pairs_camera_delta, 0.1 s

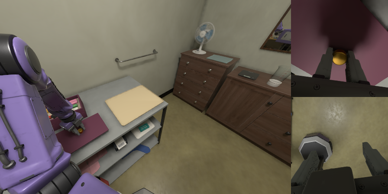R 605 141 286, 0 76 64, 92 26 -31, 94. L -407 208 602, 0 76 64, 32 -61 72, 29. Base. Camera 596, 0 -76 -65

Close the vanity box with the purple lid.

R: position x=+1 y=+1 z=-1 rotation rx=+0.1 ry=+0.0 rz=+0.0 | L: position x=+0 y=-41 z=-36 rotation rx=+0.1 ry=+0.0 rz=+0.1 grip=-8 | base forward=+0 left=+0 turn_left=+0.0
